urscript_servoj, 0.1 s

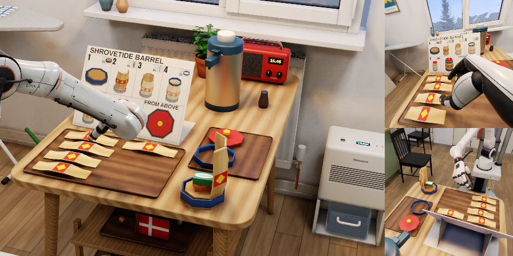R joints 33 13 115 63 62 -82, 635 -88 913, 21 68 -71, 98 -16 14, 38, tips 21 26 176, 21 108 178, 9 61 105, -14 57 94, -31 56 84. Torso joints 361. Base. Camera -829 -774 1772, 85 23 -47, 28 -96 4
servoj([0.5810, 0.2250, 2.0095, 1.1080, 1.0785, -1.4318])
rq_move(185)
set_thumb([0.021, 0.026, 0.176])
set_index([0.021, 0.108, 0.178])
set_middle([0.009, 0.061, 0.105])
set_ring([-0.014, 0.057, 0.094])
set_little([-0.031, 0.056, 0.084])
set_torso([0.361])
set_base([0.000, 0.000, 0.0000])

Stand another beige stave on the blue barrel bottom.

servoj([0.4987, 0.2052, 2.0774, 1.1188, 1.0107, -1.4241])
rq_move(184)
set_thumb([0.021, 0.025, 0.176])
set_little([-0.030, 0.056, 0.084])
